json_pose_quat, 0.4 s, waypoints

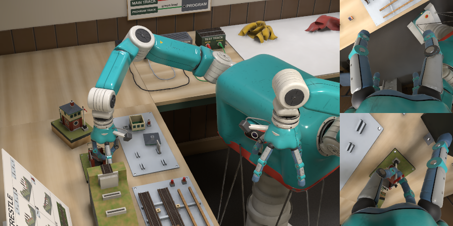R 566 -230 879, 0 0 -100, 94 -35 0, 0, tips 0 -6 123, 92 0 112, 0 7 123, -95 0 109. L 412 325 1132, 0 0 -100, 0 -100 0, 126, tips 0 73 123, 73 0 123, 0 -73 123, -73 0 123. Base. Camera 1197 927 1919, -51 -66 -56, -80 60 1
{"right": {"position": [0.566, -0.230, 0.879], "rotation": [0.000, -0.821, -0.572, 0.001], "gripper": 0.000, "thumb": [0.000, -0.006, 0.123], "index": [0.092, 0.000, 0.112], "middle": [0.000, 0.007, 0.123], "ring": [-0.095, 0.000, 0.109]}, "left": {"position": [0.412, 0.325, 1.132], "rotation": [0.002, 1.000, 0.001, -0.001], "gripper": 0.126, "thumb": [0.000, 0.073, 0.123], "index": [0.073, 0.000, 0.123], "middle": [0.000, -0.073, 0.123], "ring": [-0.073, 0.000, 0.123]}, "base": [0.000, 0.000, 0.000]}

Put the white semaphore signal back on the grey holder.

{"right": {"position": [0.565, -0.232, 0.914], "thumb": [0.000, 0.002, 0.118], "index": [0.084, 0.000, 0.118], "middle": [0.000, -0.006, 0.115], "ring": [-0.087, 0.000, 0.116]}}
